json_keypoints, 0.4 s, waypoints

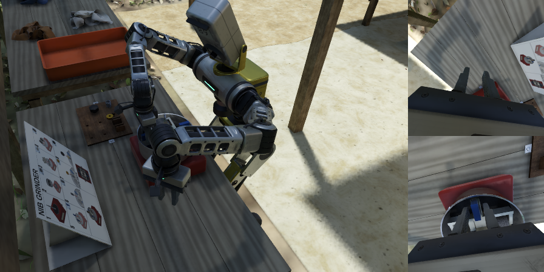R 411 43 174, 0 0 -100, -8 -100 0, 32. L 500 410 281, 0 0 -100, 58 -82 0, 30. Base. Camera 709 898 990, -40 -62 -68, -86 52 3
{"right": {"points": [410.7, 43.1, 293.7, 413.2, 68.8, 173.6, 409.1, 16.7, 173.7]}, "left": {"points": [499.4, 410.4, 401.0, 514.3, 389.8, 281.1, 485.3, 430.9, 281.0]}, "base": [0.0, 0.0, 0.000]}

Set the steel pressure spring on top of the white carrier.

{"right": {"points": [410.8, 43.2, 302.9, 413.3, 68.6, 182.8, 409.2, 16.8, 183.0]}, "base": [0.1, 0.0, 0.000]}
